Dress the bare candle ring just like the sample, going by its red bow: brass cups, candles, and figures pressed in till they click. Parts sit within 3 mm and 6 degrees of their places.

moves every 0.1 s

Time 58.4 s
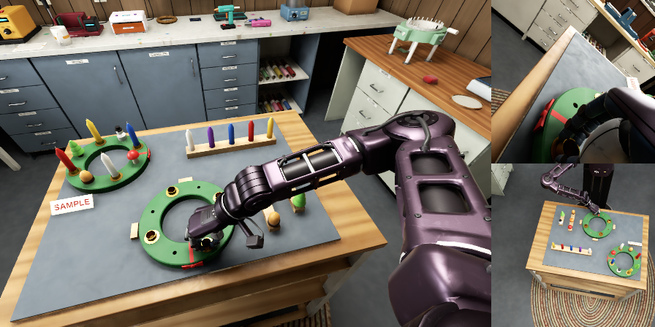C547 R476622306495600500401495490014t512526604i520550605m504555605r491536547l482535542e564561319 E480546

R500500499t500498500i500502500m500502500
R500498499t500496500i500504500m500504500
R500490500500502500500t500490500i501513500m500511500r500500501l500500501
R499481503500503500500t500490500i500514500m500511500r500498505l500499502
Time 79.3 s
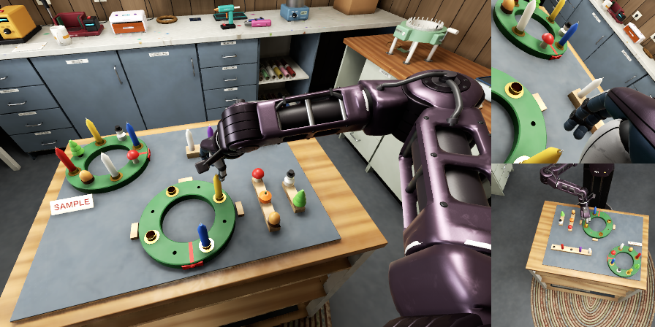C547 R481597341500600500442500582037t512514605i520565605m505565605r492534552l482533547e562546319 E480546

R514489541500511500500r500500502l500500501e504491497
R516499549500513500500l500500501
R517505553500515500500r500500502l500500501
R518506553500516499500
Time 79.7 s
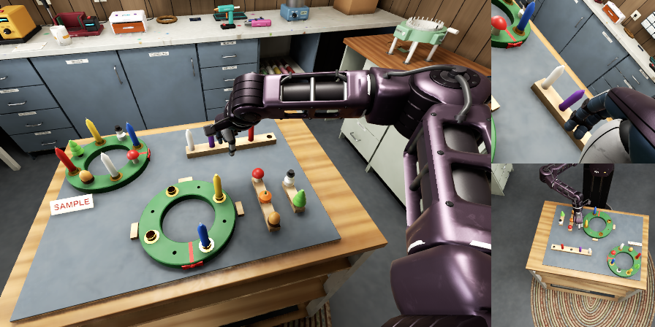C547 R487595359500600499457500590037t512514605i520565605m505565605r492534554l482534549e563544319 E480546

R518506552500516499500r500499501l501499501
R518505553501516500500
R518505553501516500500
R518506553501515500500e478503507
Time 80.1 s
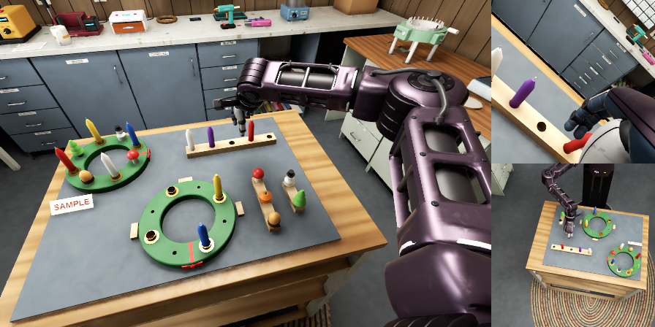C547 R495596380500600499478501597037t512514605i520565605m505565605r492534555l482533550e557547321 E480546

R517506550501513499500
R514507544501510499500
R510511530501507500500
R505514515
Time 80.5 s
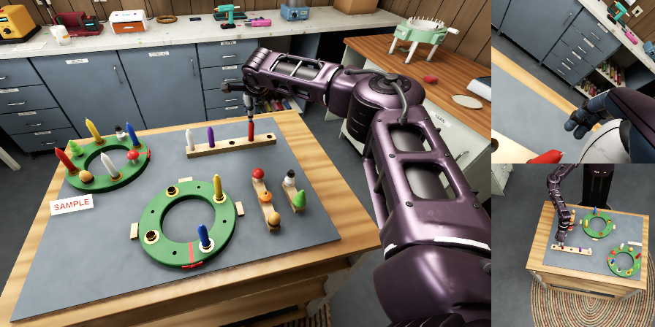C547 R501599398500600498492502600037t512514605i520565605m505565605r492534555l482533550e547550324 E480546

R502511504
R500505500
R499502498501500499500
R498501498
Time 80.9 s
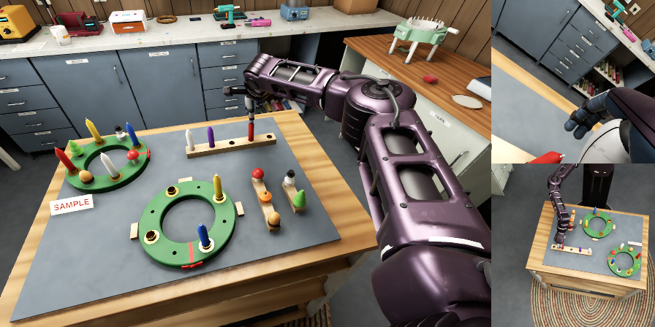C547 R501602399500600499493501600037t512514605i520565605m505565605r492534555l482533550e547551324 E480546

hold
R500503498t500505500i500495500m500495500
R501510496
R501516495501500500500t500501500i500499500m500499500
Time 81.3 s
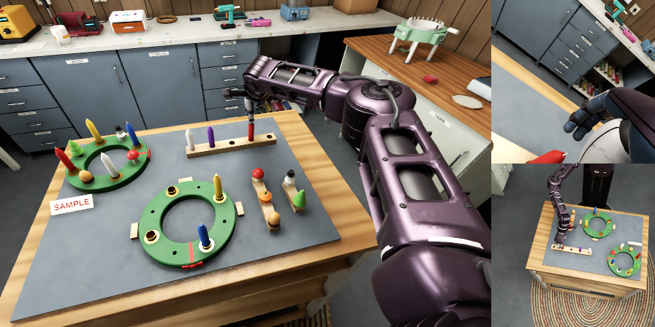C547 R501604399500600500493501600031t512518605i520561605m505561605r492534555l482533550e547552324 E480546

R500518496t501506499i500498499m500498499
R500518498t501500500i500499500m501500500
R500518499t501506499i500496499m500496499
R499513499t501509498i500495499m500495499r500500498l500500498
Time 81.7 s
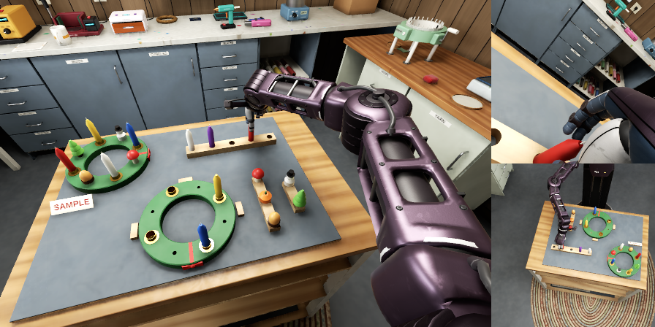C547 R502610398500600500493500600027t513520604i520559605m505560605r492534555l482533550e547556324 E480546

Rt501513497i499493499m500493498
Rt499496501i500502501m500501501r500500501l500500501
R500500499
R500500499t499489502m500504502l500500501
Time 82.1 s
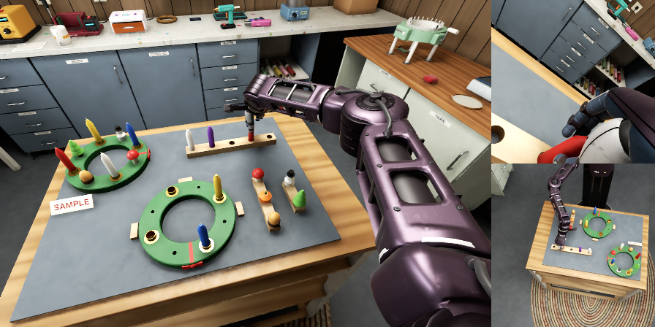C547 R502612398500600500493500600018t513526603i519556605m505557604r492533555l482533549e547557324 E480546

Rt500496500m500502500
Rt500499500
Rt500506500i500495500m500494500
Rt500505500m500495500l500500501
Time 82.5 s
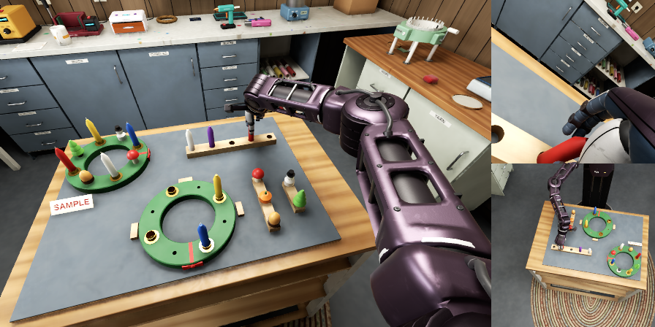C547 R502612398500600500493500600026t513520604i520559605m505559605r492533556l482533549e547557324 E480546

Rt500505500i500495500m500495500
Rt500504500i500494500m500495500
Rt500504500i500495500m500495500
Rt500504500i500494500m500495500
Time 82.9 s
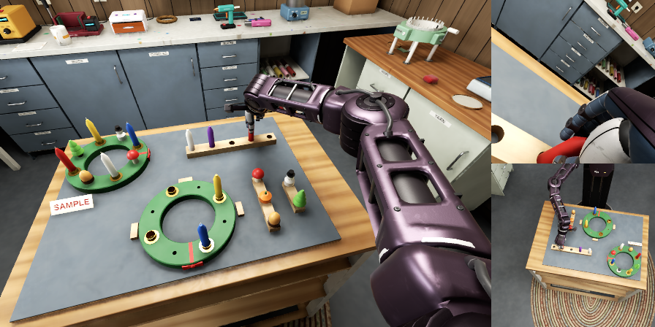C547 R502612398500600500493500600014t513525605i520551606m505552606r492533556l482533550e547557324 E480546

Rt500499500i500494500m500500499
Ri500494500
Rt500507498i500498499m500496499r500500499l500500499
Rt501514496i499497498m500494498r500500497l500500498
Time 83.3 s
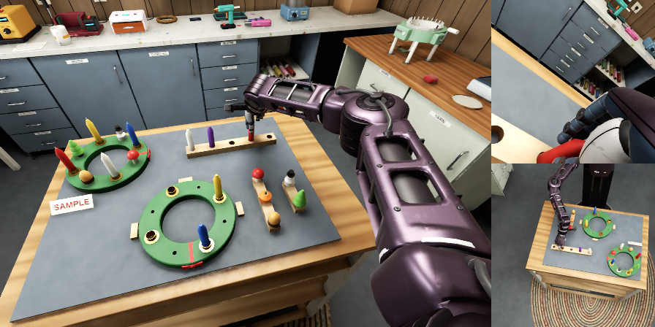C547 R502612398500600500493500600013t513524605i520547606m505552605r492534556l482533550e547557324 E480546

R499499498t501511497i499500498m500495499l501500498
R499492498t501510497i499497498l501500498
R499482499t501511497i499496498m499494497r500500498l501501498
R499473498500499500500i499495498m499493497r500500498e503482499
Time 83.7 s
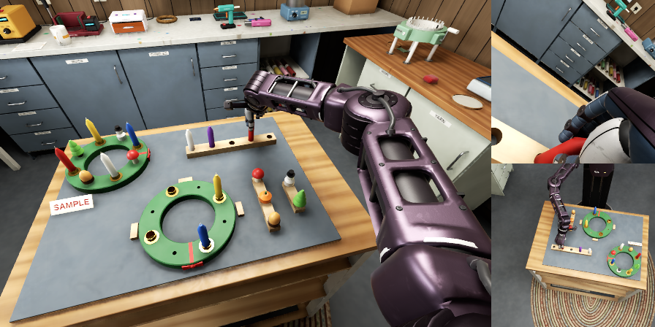C547 R502609398500600500493500600011t513526604i520549605m505551605r492533553l483533548e548555324 E480546

R496467495500498500500i499495499r500500498l500500498
R487467486500495500500r500500498l500500498
R477471476500492500500r500500498
R467482466500490500500
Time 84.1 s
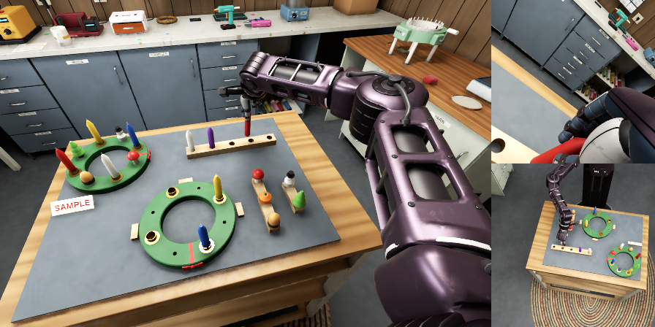C547 R497598393500600501486499599010t513526604i520548605m505551605r492533550l482533545e550549323 E480546

R462494460500488500500t501512496i499495498m500493497r500500498l500500498e500490499
R459502458500487500500t501514496m500492497
R459503458499487500500t501515495i499494497m500491496r499501498l500501498
R459502458499486500500i499494498
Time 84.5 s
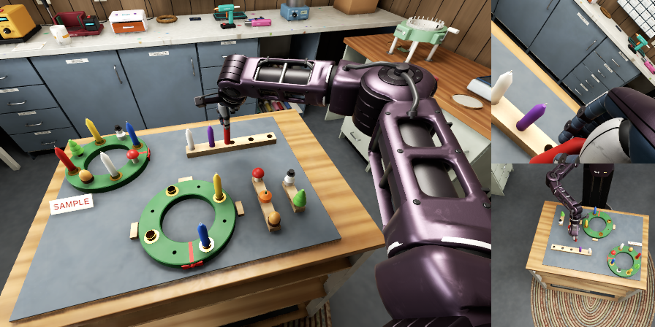C547 R482595378500600501470499595010t513527604i520548605m505551605r492534548l482534544e549545323 E480546

R459504457499486500500
R459504457500486500500r500501499l500501500e485496502
R459503457500486500500t500513496i499495498e481495502
R459502457500487500500t500512497i499496499m500492497r500501499e477496502
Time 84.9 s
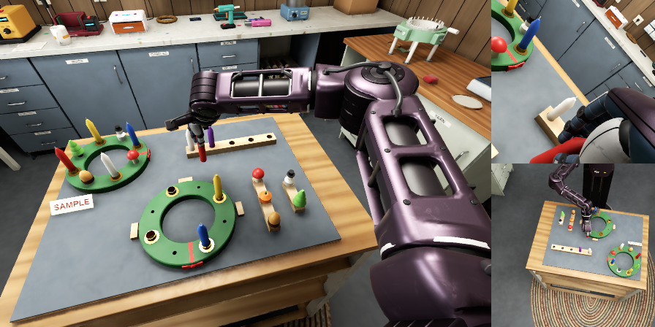C547 R466596361500600501452499588010t513527604i520548605m505551605r492535547l482535543e543545324 E480546

R460503458499488500500t500511497r500501500e477497501
R462504460499490500500t500511497i499497499m500493497
R466505464500491500500r500501500
R477510475
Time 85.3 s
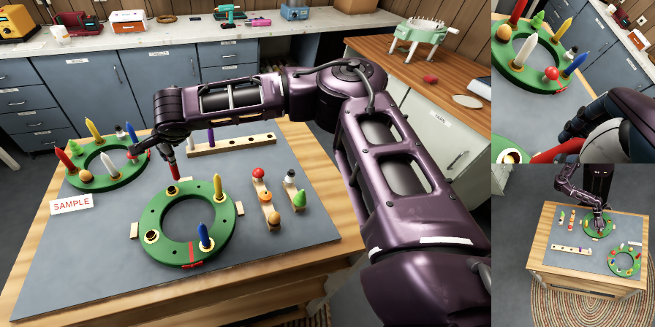C547 R451597346501600500440500580010t513526605i520548605m506551605r492536547l482535543e533544324 E480546

R488513487500497500500
R496511496
hold
hold
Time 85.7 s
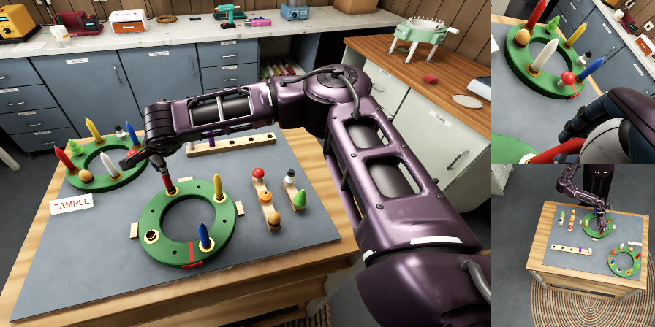C547 R448601343501600500438500578010t513526605i520548605m506551605r492536547l482535543e530547324 E480546

hold
R500504499501500500500
R500507500502500500500
R500509500
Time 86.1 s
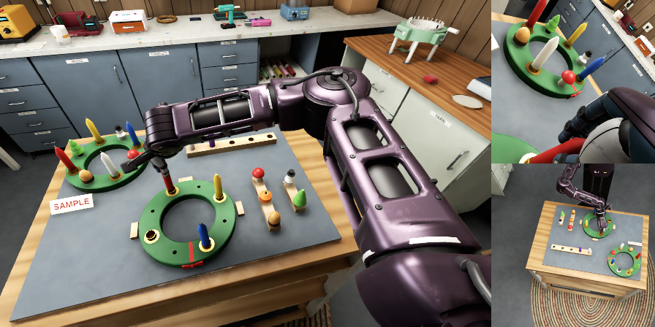C547 R448603343500600502438499578010t513526605i520548605m506551605r492536547l482535543e530547325 E480546

R499509499
R499510499
R499511499
R500511499
